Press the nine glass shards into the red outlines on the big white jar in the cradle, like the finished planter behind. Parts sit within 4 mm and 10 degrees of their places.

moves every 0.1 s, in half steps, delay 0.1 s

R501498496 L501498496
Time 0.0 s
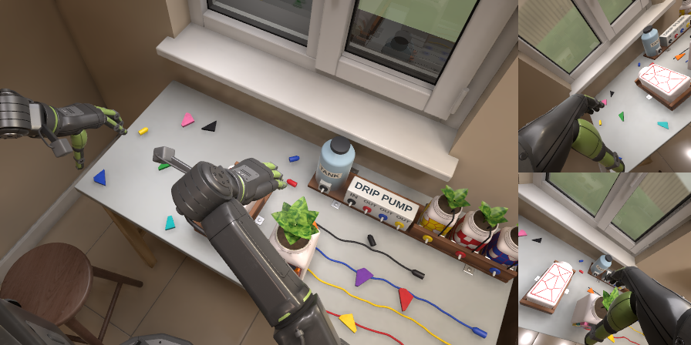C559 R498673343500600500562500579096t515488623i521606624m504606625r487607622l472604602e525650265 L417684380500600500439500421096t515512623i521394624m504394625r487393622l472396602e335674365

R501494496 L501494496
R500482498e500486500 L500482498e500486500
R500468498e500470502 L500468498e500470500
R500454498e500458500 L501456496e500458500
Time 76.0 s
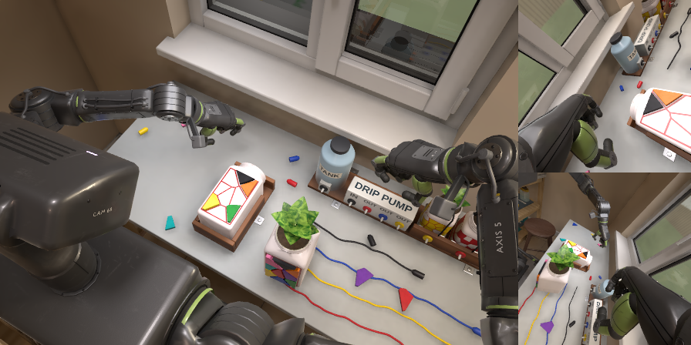C559 R565668345500600500431500573017t517524607i517570608m506544574r490540566l479539559e571632258 L477717412497600506411500455027t516482607i516424608m506457574r490459565l479460558e380675396

L432516602510520503500e460478495
L432526600510520503500e470482496
L434540596510520503500
L437550592510520503500
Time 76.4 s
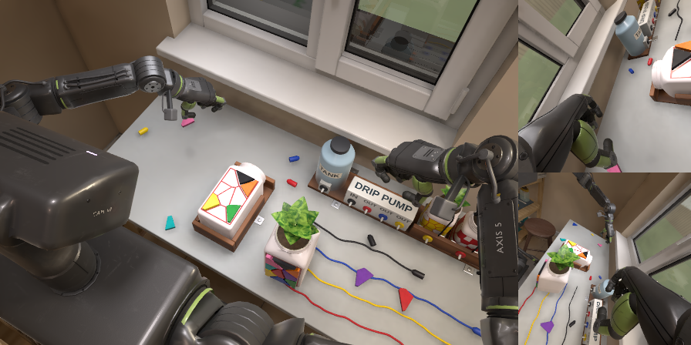C559 R566668345500600500432499573017t517524607i517570608m506544574r490540566l479539559e571632258 L463721434496599513405500469027t516482607i516424608m506457574r490460566l478461559e371671395

L442566585510520501500
L450578574510518501500
L460586555508512501500
L471586536506508501500
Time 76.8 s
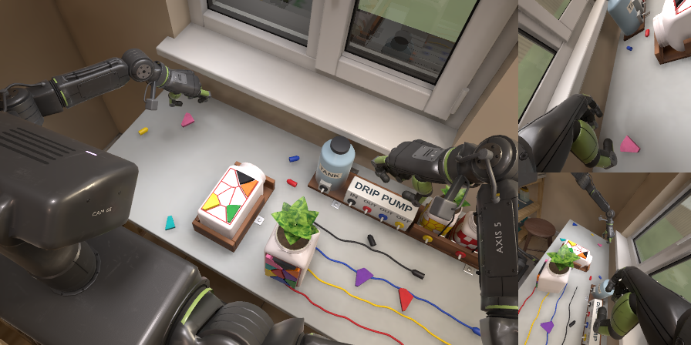C559 R565668345500600500432500573017t517524607i517570608m506544574r490540566l479539559e571632258 L451735453497598519401500483027t516482607i516424608m506457574r490460566l478461559e372675394

L481576520504506503500
L491558507
L498532502
hold
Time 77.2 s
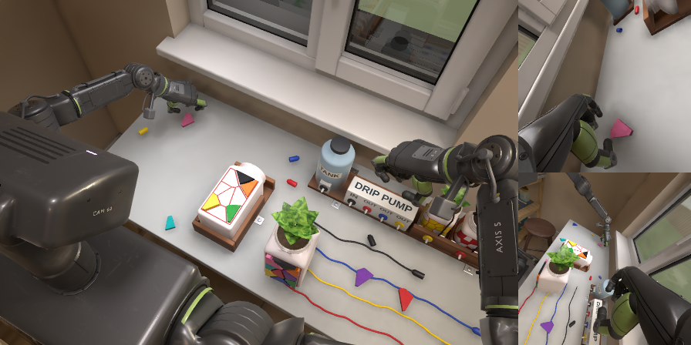C559 R565668345500600500431500573017t517524607i517570608m506544574r490540566l479539559e571632258 L447751459497598521401500487027t516482607i516424608m506457574r490460566l478461559e378682392

hold
hold
L496500497
L497502495
L497506494
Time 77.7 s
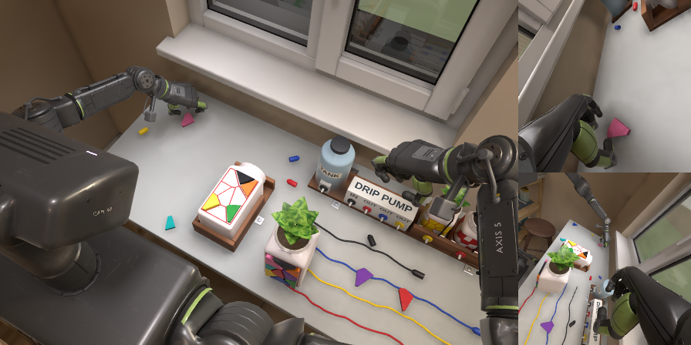C559 R565668345500600500431500573017t517524607i517570608m506544574r490540566l479539559e571632258 L447752459497598522401500487027t516482607i516424608m506457574r490460566l478461559e379683392

L497506494
L495506493
L495506493502500498500
L495506493
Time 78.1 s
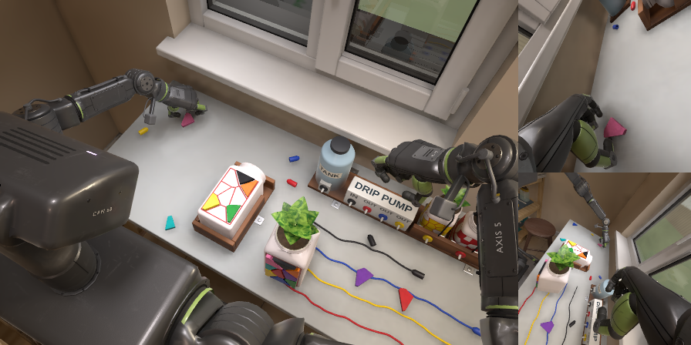C559 R565668345500600500432500573017t517524607i517570608m506544574r490540566l479539559e571632258 L447754458497598522401499487027t516482607i516424608m506457574r490460566l478461559e378684392

L497506494
L499506496
L500508498
L500506500
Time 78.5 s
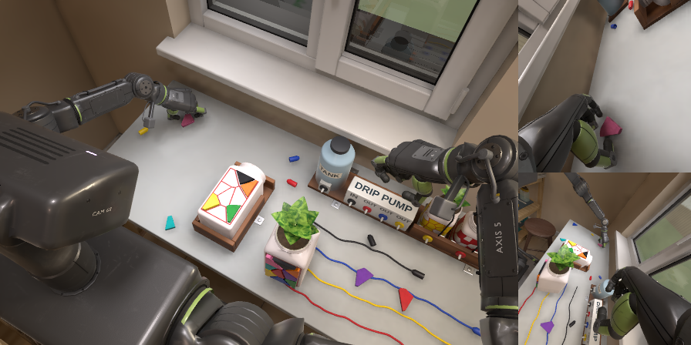C559 R565668345500600500431500573017t517524607i517570608m506544574r490540566l479539559e571632258 L446756457497597523401500487027t516482607i516424608m506457574r490460566l478461559e377685391

L500506502
L499506504
L502506502
L502506502
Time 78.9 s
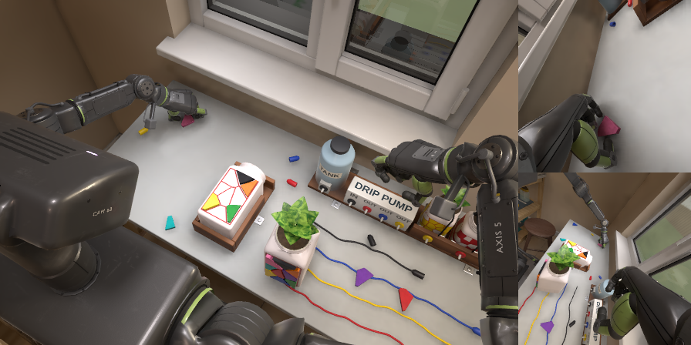C559 R565668345500600500431500573017t517524607i517570608m506544574r490540566l479539559e571632258 L447758458497597523401500487027t516482607i516424608m506457574r490460566l478461559e379686391

L500506502
L498506502
L498498498
hold
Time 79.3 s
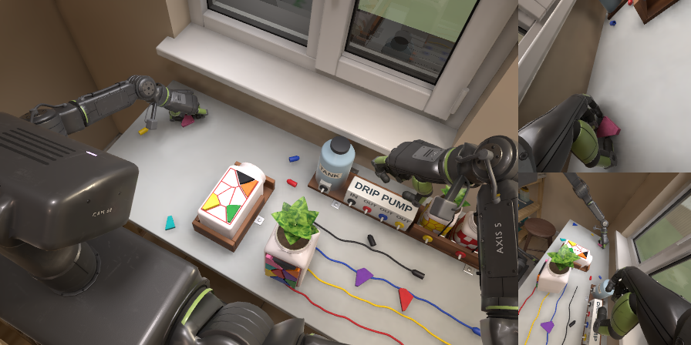C559 R565668345500600500431499573017t517524607i517570608m506544574r490540566l479539559e571632258 L447759458498597523401501487026t516482607i516425607m506457574r490460566l478461559e381687391

hold
L496498499
hold
hold
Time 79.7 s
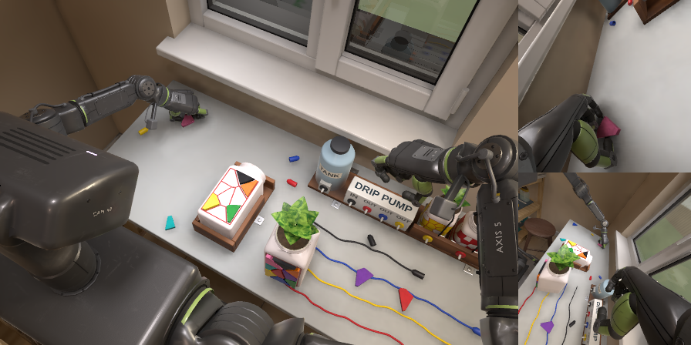C559 R565668345500600500431500573017t517524607i517570608m506544574r490540566l479539559e571632258 L447759458498597523401500487027t516482607i516424607m506457574r490460566l478461559e380687391

L498500498
Lt501495499i501505500
hold
Li501505500
Lt500498500i500505500
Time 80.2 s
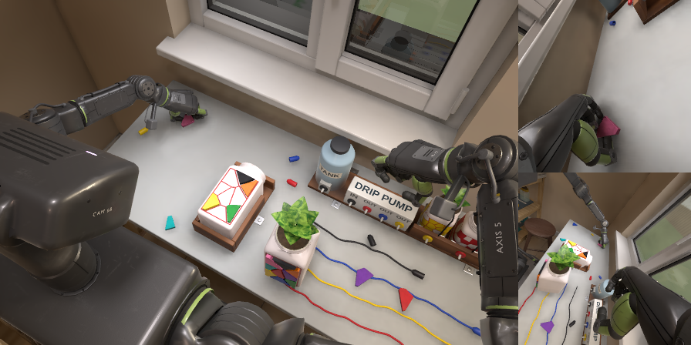C559 R565668345500600500431500573017t517524607i517570608m506544574r490540566l479539559e571632258 L447759458498597523401500487021t517478606i517428607m506457574r490460566l478461559e380687391

Li500505500
Li500505500
Lt501497500i501504500
Lt501500500i500501500l501500500
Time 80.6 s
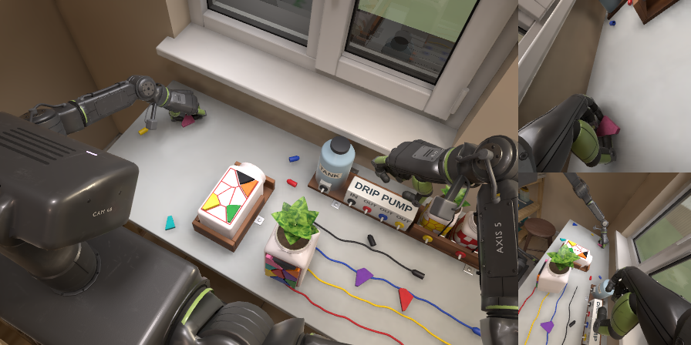C559 R565668345500600500432500573017t517524607i517570608m506544574r490540566l479539559e571632258 L447759458497597523401500487017t517477606i517433607m506457574r490460566l478461559e380687391

Lt500499500m500500498r500500498l501500499
Lm500500497r500500497l501500497
Lt500497500i500502500m500500497
Lt500498499m500500497r500499497l500500498
Lt500498499m500500497l500499498
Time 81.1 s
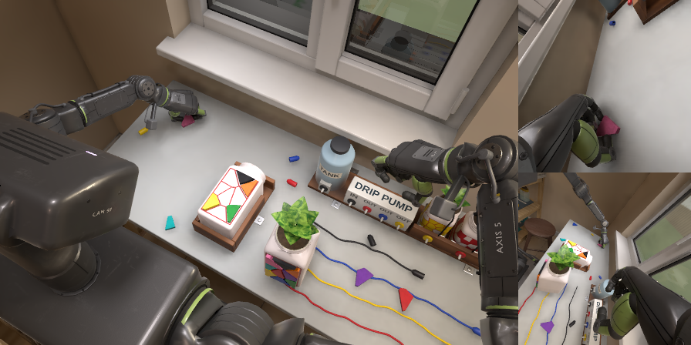C559 R565668345500600500431500573017t517524607i517570608m506544574r490540566l479539559e571632258 L447759458497597523401500487016t517476607i517433607m506457571r490460563l479461557e380687391

L498498500i500503499
L498486500
L498468498500502500500
L501444494500506500500
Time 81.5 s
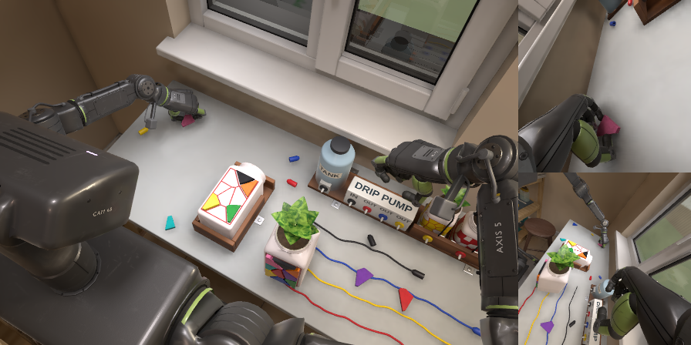C559 R566668345500600500432500573017t517524607i517570608m506544574r490540566l479539559e571632258 L447757458497597523401500487015t517475606i517433607m506457569r490459561l479460555e380686391

L506426489500512500500
L511410475502524502500
L519404462502540502500
L525412449501554504500
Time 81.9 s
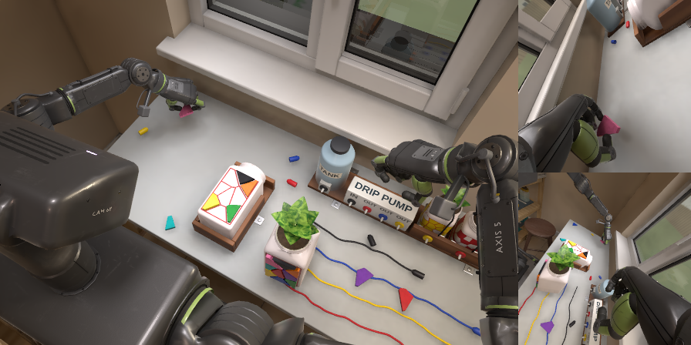C559 R565668345500600500431500573017t517524607i517570608m506544574r490540566l479539559e571632258 L449741454499597524400499501015t517475606i517433607m506457569r490459561l479460555e374680392

L528426441501562504500e508470515
L533438436502566502500
L533450432504570503500
L534458430504572503500
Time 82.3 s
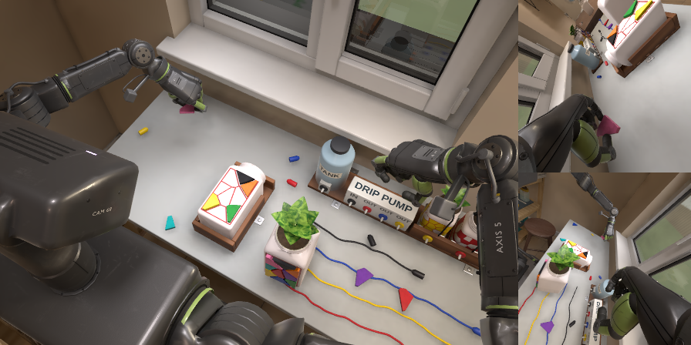C559 R565668345500600500432500573017t517524607i517570608m506544574r490540566l479539559e571632258 L455726442508597525411496545015t517475606i517433607m506457569r490459561l479460555e374674395

L534464430504572503500
L534470430504574503500
L534476430504574501500e548488515
L533480432504574501500
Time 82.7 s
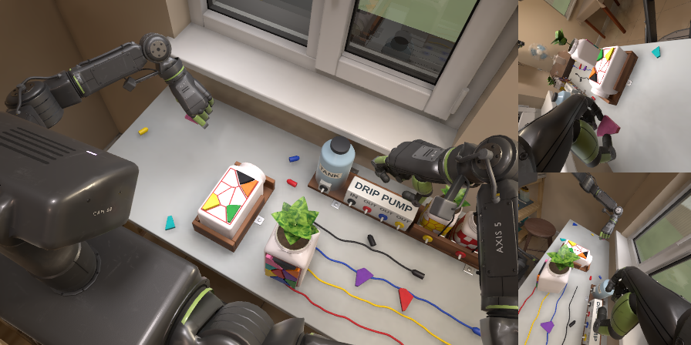C559 R565668345500600500431500573017t517524607i517570608m506544574r490540566l479539559e571632258 L463719427519596521447492585015t517475606i517433607m506457569r490459561l479460555e381673397

L533484432504574499500
L534490430504574499500
L534492430505574497500
L533496432505574497500
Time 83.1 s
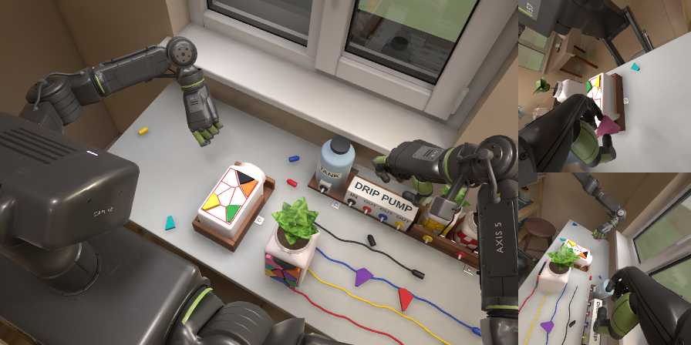C559 R566668345500600500431500573017t517524607i517570608m506544574r490540566l479539559e571632258 L471717412529595512500488599015t517475606i517433607m506457569r490459561l479460555e392671399

L533500432505574497500e565498499
L533504432505574495500e565496497
L533510434503572494500e566500493
L530518440501566496500e564506489
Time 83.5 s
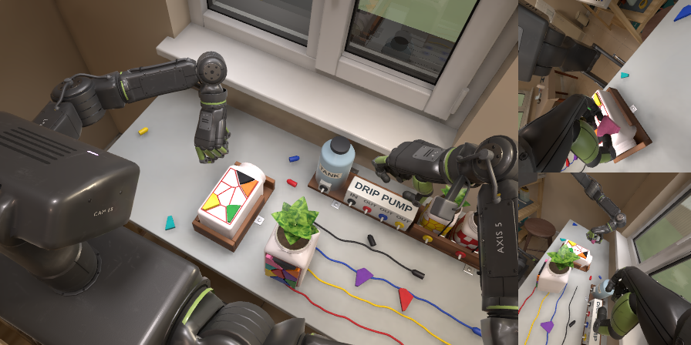C559 R566668345500600500431499573017t517524607i517570608m506544574r490540566l479539559e571632258 L479717397535594497551484584015t517475606i517433607m506457569r490459561l479460555e405671399

L525524447501556496500e556506487
L517528462501540496500
L509530477500526498500
L504526488
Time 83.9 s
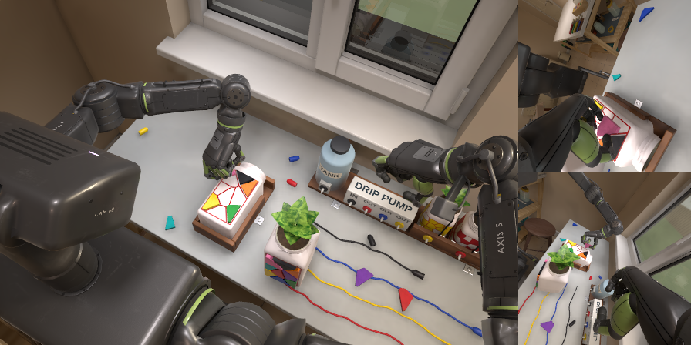C559 R566668345500600500431499573017t517524607i517570608m506544574r490540566l479539559e571632258 L484723387534593485578482560015t517475606i517433607m506457569r490459561l479460555e416672397

L499516496500504498500
L498508500
hold
hold
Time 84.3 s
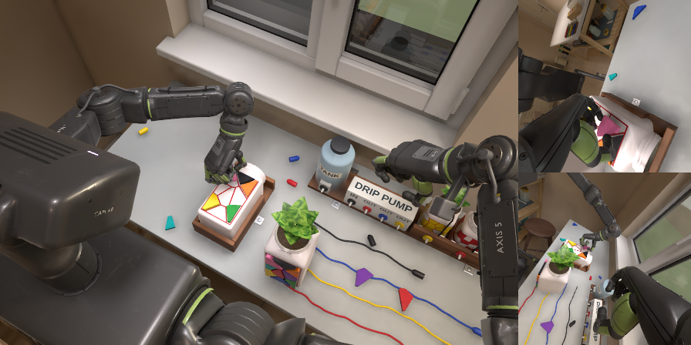C559 R565668345500600500431500573017t517524607i517570608m506544574r490540566l479539559e571632258 L485727386534593483580481557015t517475606i517433607m506457569r490459561l479460555e417674396

hold
L496498497
L497500495
L497504494
L499508496
L498510498
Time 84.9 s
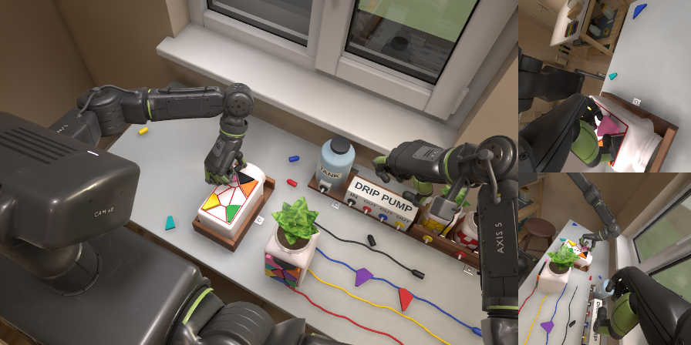C559 R566668345500600500432499573017t517524607i517570608m506544574r490540566l479539559e571632258 L485727385534593483580481557015t517475606i517433607m506457569r490459561l479460555e417675396

L498510500
L496508499
hold
hold
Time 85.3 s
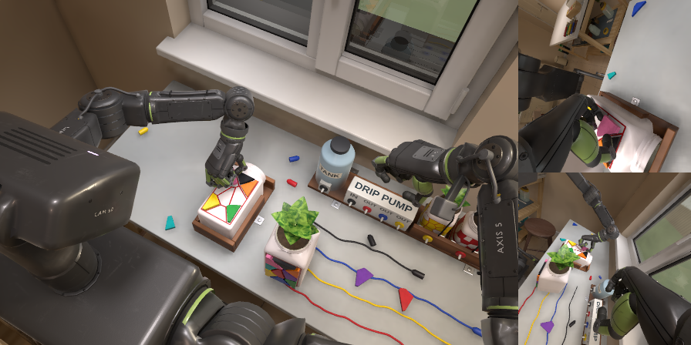C559 R566668345500600500432499573017t517524607i517570608m506544574r490540566l479539559e571632258 L485730385534593483580481557015t517475606i517433607m506457569r490459561l479460555e418676395

hold
L498498500500502500500
hold
L498500500502502500500
hold
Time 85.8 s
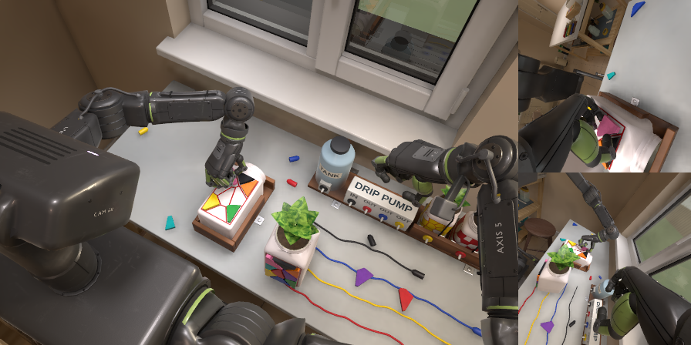C559 R566668345500600500431499573017t517524607i517570608m506544574r490540566l479539559e571632258 L485730385533593483580481557015t517475606i517433607m506457569r490459561l479460555e418676395

L498502500
hold
L496502499
hold
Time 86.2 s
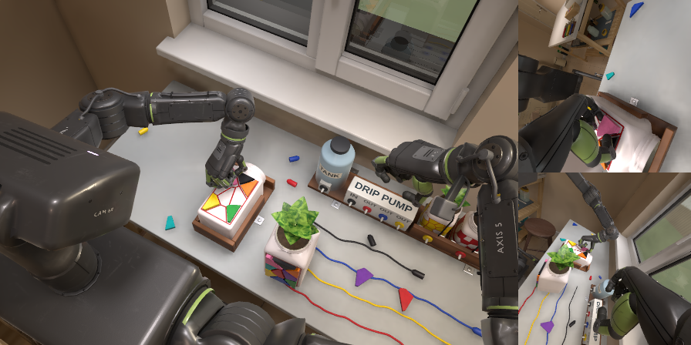C559 R566668345500600500432499573017t517524607i517570608m506544574r490540566l479539559e571632258 L485731385533593484581481556015t517475606i517433607m506457569r490459561l479460555e418676395

L498498500
hold
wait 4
L496498497t499499500
Li500501500
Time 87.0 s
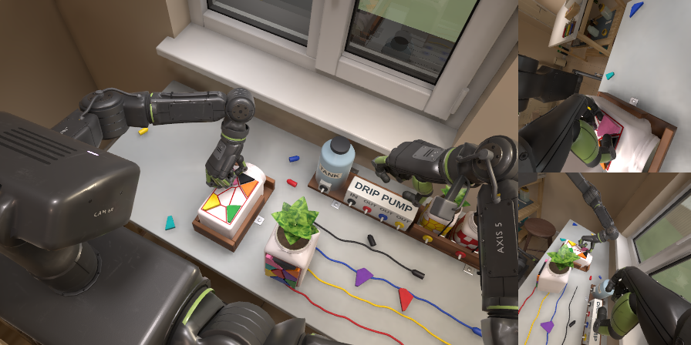C559 R566668345500600500431500573017t517524607i517570608m506544574r490540566l479539559e571632258 L485731386533593484581481556015t517475606i517433607m506457569r490459561l479460555e418676395

Lt500501500i500499500
Lt500503500i500498500
Lt500505500i500496500
Lt500503500
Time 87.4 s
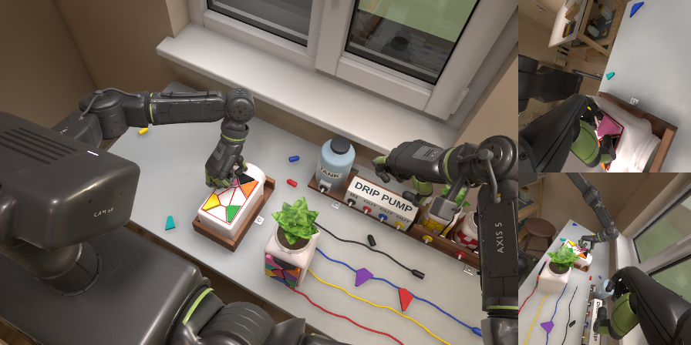C559 R566668345500600500431500573017t517524607i517570608m506544574r490540566l479539559e571632258 L485731385533593484581481556017t517476607i517432607m506457569r490459561l479460555e418676395

hold
Li499498500
Li499498500
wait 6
L498488498
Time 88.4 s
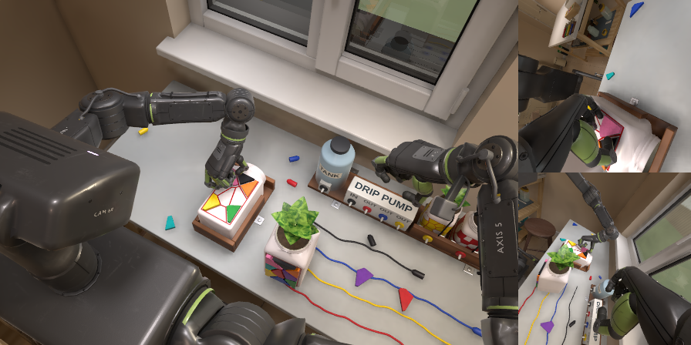C559 R566668345500600500431499573017t517524607i517570608m506544574r490540566l479539559e571632258 L485731385533593483581481556022t517480607i517428607m506457569r490459561l479460555e418676395

L498474498500500502500i500500501
L498456500503500508500t500499500i500499501m500500502r500500502l500500501e517462508
L500446498510500517500m500500504l500500502e533436511
L505446497516500530500m500500504r500500502e556420502
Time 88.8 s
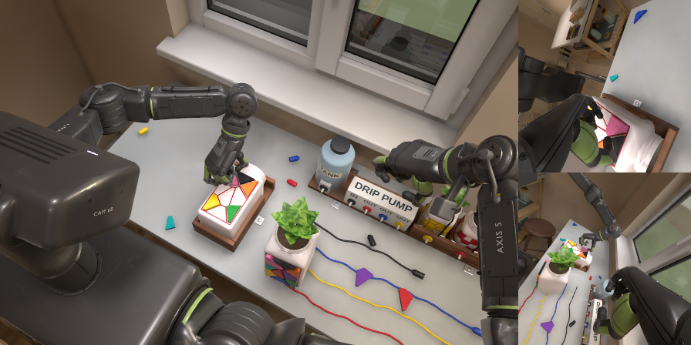C559 R565668345500600500431500573017t517524607i517570608m506544574r490540566l479539559e571632258 L485724385529595485582484556022t517479607i517428608m506457570r490459562l478460556e419673396

L505454495519500539500m500500503r500500502l500500502e579428486
L505464497517500537500r500500502e569438479
L502478498513500526500e555458479
L498490500508500515500r500500501l500501501e534480484
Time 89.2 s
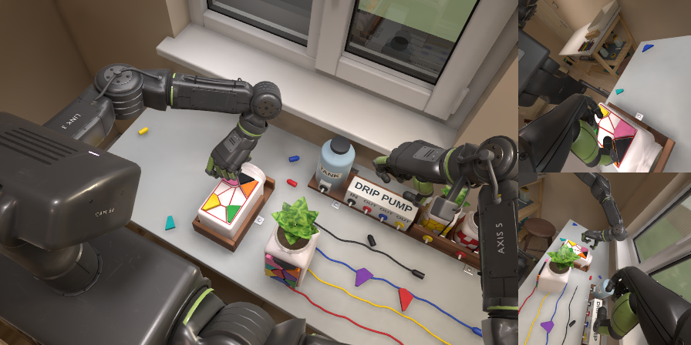C559 R566668345499600500432499573017t517524607i517570608m506544574r490540566l479539559e571632258 L485716385504600497584498554022t517479607i517427608m506457574r490459565l478460558e432657394

L496494499r500501501
hold
Ll501500501
hold
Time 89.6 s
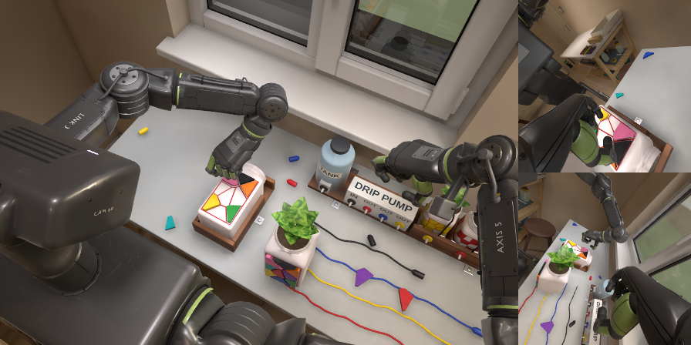C559 R565668345500600500431500573017t517524607i517570608m506544574r490540566l479539559e571632258 L485716385500600500584500554022t517479607i517427608m506457574r490460566l478461559e436654393

Lt500502503i499497505
Lt501510513i498487514
Lt502522517i498475516
Lt500527512i500473509
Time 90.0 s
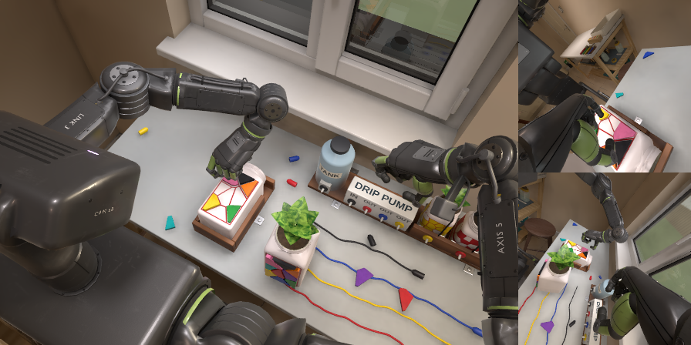C559 R566668345500600500431499573017t517524607i517570608m506544574r490540566l479539559e571632258 L485716385500600500584500554033t517485616i515417619m506457574r490460566l479461560e436654393

Lt500522503
Lt498511499
Lt497505499i500498500
Lt498502500
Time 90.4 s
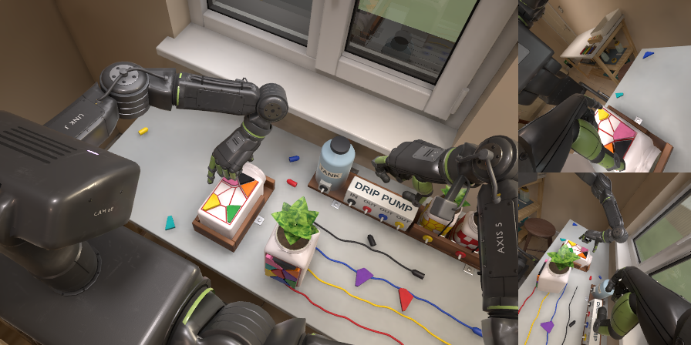C559 R566668345500600500432499573017t517524607i517570608m506544574r490540566l479539559e571632258 L485716385500600500584500554069t517510623i515395624m506457574r490460566l479461560e436655393

Lt499501500
L496496499t500490501i500505501
L488492496498502498500t500484501i500512501
L479486491498506498500t500486501i500512501e485484510
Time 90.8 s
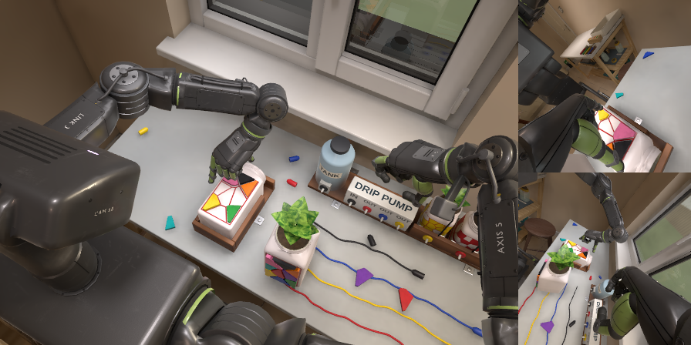C559 R566668345500600500431499573017t517524607i517570608m506544574r490540566l479539559e571632258 L485715385500600500584500554064t515508624i515400626m506457574r490460566l479461560e436654393

L460486484496510497500i500508499e467474518
L442490478492514497500i500509499e450480524
L423498469489520494500t500498498i500510500e434492527
L412512466487524494500t500492499i500512500e430508525
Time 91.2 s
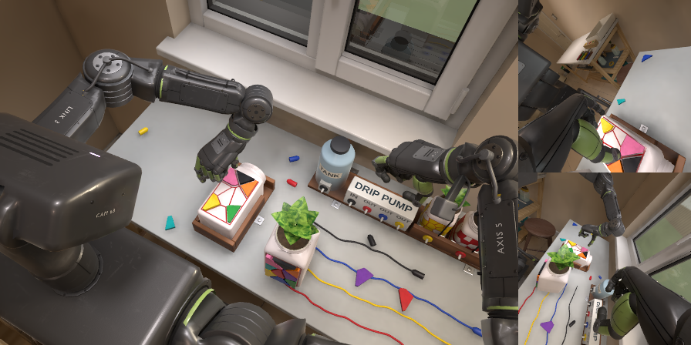C559 R566668345500600500431499573017t517524607i517570608m506544574r490540566l479539559e571632258 L476714381502600496589500546045t515496625i515414625m506457574r490460566l479461560e428650397

L410522464487524494500t500490500i500512500e429512521
L412536464486524496500t500489500i500510500e433518515
L418546467488524496500t500490500i500505500e440526510
L425556470490522499500t500491500i500503500
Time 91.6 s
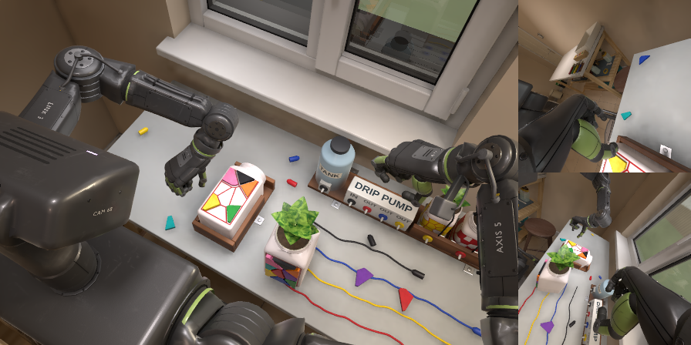C559 R565668345500600500431500573017t517524607i517570608m506544574r490540566l479539559e571632258 L457720374505599486596500530027t515484625i515428626m506457574r490460566l479461560e413652401

L435570475490518499500t500499500i500505499
L446582479492514499500t501493499i501512498m500500498r500500498l500500498
L462582485494510499500t500498500i500503500m500500501r500499500l500501500
L477574491t501490498i501506498m500500499r500500499l500500499
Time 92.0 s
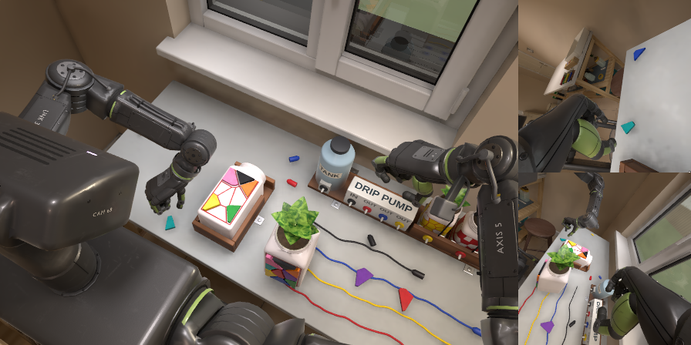C559 R566668345500600500432499573017t517524607i517570608m506544574r490540566l479539559e571632258 L445736368504598479598500517015t515477624i516436624m506457573r490460565l479461559e403661402

L486560496498502500500t499500500i499494501m500499502r500500501l500500501e503530492
L492544497t500501500i499494501e507518495
L496522497r500500501
L498506500
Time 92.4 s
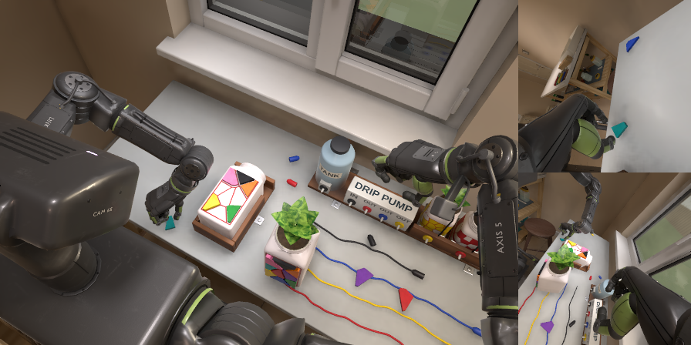C559 R566668345500600500432499573017t517524607i517570608m506544574r490540566l479539559e571632258 L442748367503597477599500516016t515475624i515431625m506456574r490460566l478461559e403668400

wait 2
L498498500
L498502502
L497506504
L497508504
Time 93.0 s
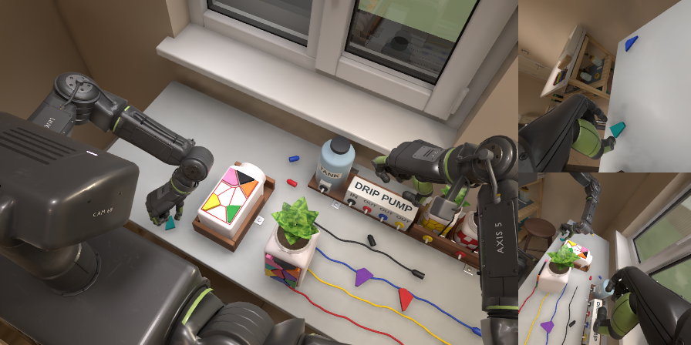C559 R566668345500600500431499573017t517524607i517570608m506544574r490540566l479539559e571632258 L443748368503597478599500516018t515476624i515430625m506456575r490460566l478461559e403669400

L497506504
L497506504502502500500
L497508504
L498508502500500502500
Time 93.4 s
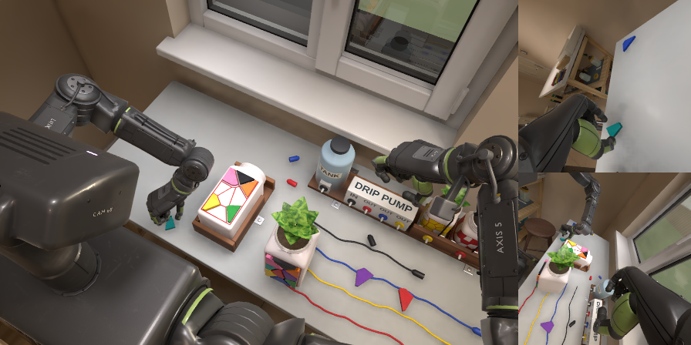C559 R566668345500600500431500573017t517524607i517570608m506544574r490540566l479539559e571632258 L443750369503598478599500515018t515476624i515430625m506456575r490460566l478461559e404670400

L498506502
L496506501
L496506497
L497508495
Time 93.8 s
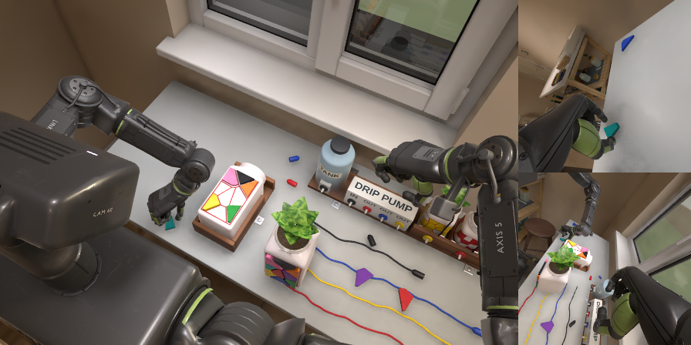C559 R566668345500600500431499573017t517524607i517570608m506544574r490540566l479539559e571632258 L442752369502597478599501515018t515476624i515430625m506456575r490460566l478461559e404671399

L497508495
L495506495
L495506495
L495506495
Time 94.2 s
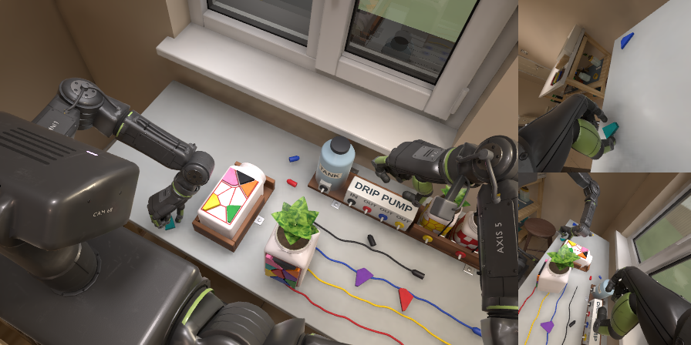C559 R566668345500600500431499573017t517524607i517570608m506544574r490540566l479539559e571632258 L442754368502597478599501515018t515476624i515430625m506456575r490460566l478461559e404672399

L497506495
L497506495
L498498500
Lt500501501
hold
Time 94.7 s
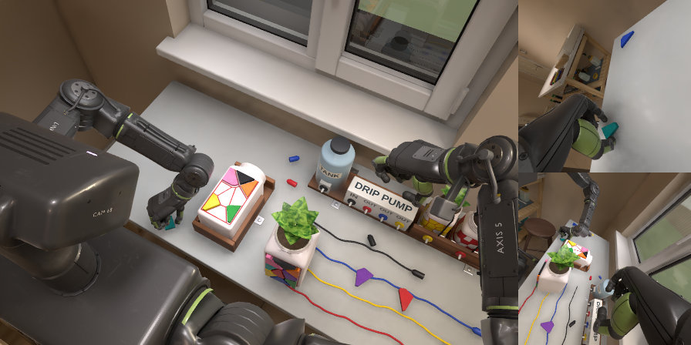C559 R566668345500600500431499573017t517524607i517570608m506544574r490540566l479539559e571632258 L442755368502597478599501515018t515476624i515430625m506456575r490460566l478461559e404673399

hold
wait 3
L498502498t500494500i500505500
hold
Lt500494500i500505500
